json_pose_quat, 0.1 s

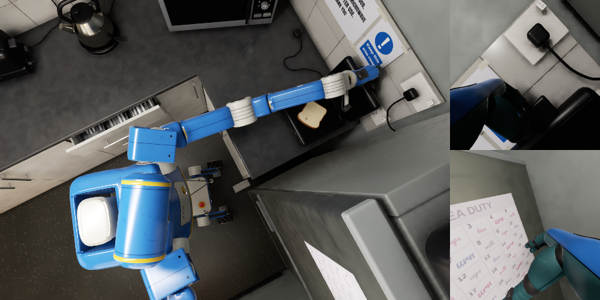R 430 -335 640, 78 41 -47, 49 -87 6, 96, tips 15 -12 123, 21 106 124, 4 106 125. L 892 323 303, 49 14 -86, -83 -23 -51, 20, tips 15 -28 124, 21 -62 124, 4 -64 124. Base. Camera 293 26 1306, 2 13 -99, 98 -19 0
{"right": {"position": [0.430, -0.335, 0.640], "rotation": [0.105, -0.826, -0.233, -0.502], "gripper": 0.096, "thumb": [0.015, -0.012, 0.123], "index": [0.021, 0.106, 0.124], "middle": [0.004, 0.106, 0.125]}, "left": {"position": [0.892, 0.323, 0.303], "rotation": [0.212, -0.770, 0.581, -0.158], "gripper": 0.020, "thumb": [0.015, -0.028, 0.124], "index": [0.021, -0.062, 0.124], "middle": [0.004, -0.064, 0.124]}, "base": [0.000, 0.000, 0.000]}

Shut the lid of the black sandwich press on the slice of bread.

{"right": {"position": [0.431, -0.335, 0.640], "rotation": [0.104, -0.826, -0.234, -0.502]}, "left": {"position": [0.891, 0.322, 0.304], "rotation": [0.213, -0.769, 0.581, -0.160], "gripper": 0.005, "thumb": [0.016, -0.034, 0.122]}}
